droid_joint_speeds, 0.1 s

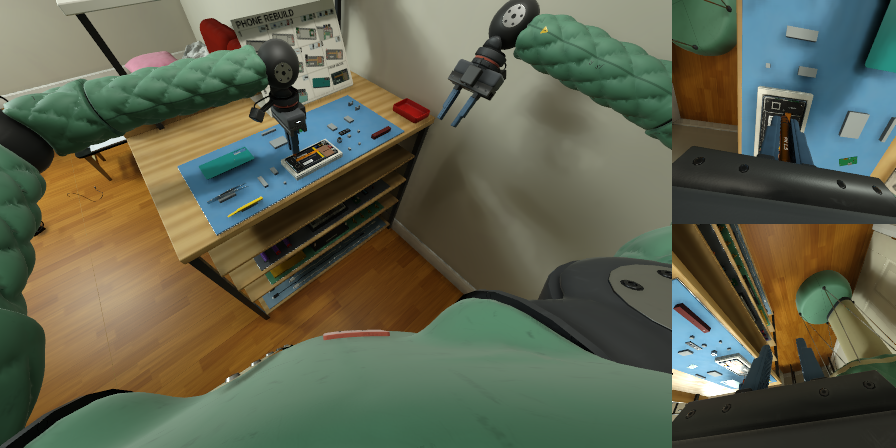R joints 62 78 -54 111 -63 95 -80, 614 -455 157, -20 46 -86, -91 -41 0, 34. L joints 85 27 -85 108 86 -94 -169, 691 -32 86, 0 0 -100, 94 34 0, 12. Torso joints 580. Base. Camera 131 -22 506, 54 -13 -83, -24 -97 0

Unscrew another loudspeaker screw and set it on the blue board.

[0.00, 0.00, 0.00, 0.00, 0.00, 0.00, 0.00, 0.69, -0.03, -0.01, -0.01, -0.02, -0.04, 0.01, 0.35, 1.00, 0.000, 0.000, 0.000, 0.00]
